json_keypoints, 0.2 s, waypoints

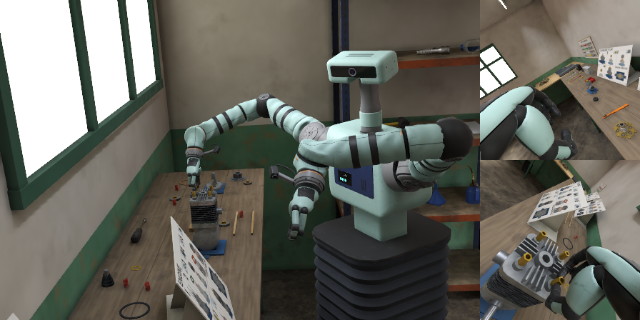R 388 -520 224, 0 -1 -100, 65 76 0, 4, tips 15 28 90, 15 52 93, 5 37 53. L 550 403 413, 41 11 -91, -44 -85 -30, 13, tips 14 -21 91, 14 -57 91, 6 -36 62. Base. Camera 1076 1280 886, -42 -86 -28, -89 45 -7
{"right": {"points": [387.8, -519.6, 343.8, 379.8, -529.3, 223.8, 395.6, -511.0, 223.7], "thumb": [15.1, 27.7, 90.4], "index": [15.4, 51.5, 92.9], "middle": [5.5, 37.4, 53.0]}, "left": {"points": [501.0, 389.6, 521.9, 542.6, 388.8, 408.2, 556.8, 416.5, 417.9], "thumb": [14.2, -21.5, 90.9], "index": [14.2, -57.2, 91.5], "middle": [5.6, -36.1, 62.1]}, "base": [0.0, 0.0, 0.000]}

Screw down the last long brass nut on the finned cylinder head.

{"right": {"points": [387.7, -519.1, 344.2, 380.2, -533.8, 224.3, 395.1, -505.6, 224.2], "thumb": [14.1, 22.7, 90.4], "index": [14.4, 58.5, 90.9], "middle": [5.5, 36.4, 58.0]}, "left": {"points": [500.9, 389.6, 521.9, 542.4, 388.7, 408.2, 556.7, 416.6, 417.9], "thumb": [14.1, -21.5, 90.9], "index": [14.2, -57.6, 91.6], "middle": [5.6, -36.4, 61.8]}}
